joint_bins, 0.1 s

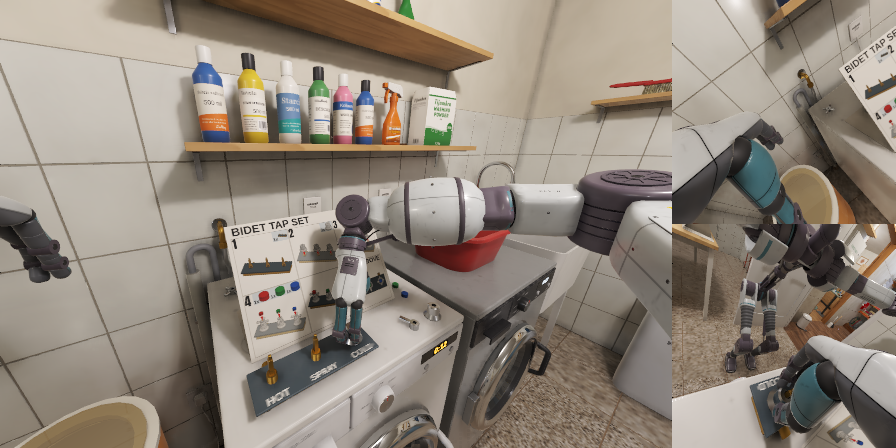R joints 147 56 -114 105 137 -85 -96, 602 -241 62, -1 -1 -100, -74 67 0, 22, tips 21 35 153, 31 77 155, 6 77 154. L joints 133 60 -65 125 -102 97 -119, 642 223 262, 0 0 -100, -100 0 0, 119, tips 22 14 152, 30 -130 154, 6 -130 154. Torso joints 291. Base. Head -25 18. Camera 259 -40 434, 86 -40 -31, -42 -91 0

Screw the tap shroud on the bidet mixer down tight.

126 139 132 136 120 148 163 15 128 128 128 128 128 128 128 128 128 128 128 128 128 128 128 128 255 128 128 128 128 128 128 128 128 128 128 128 128 128 128 128
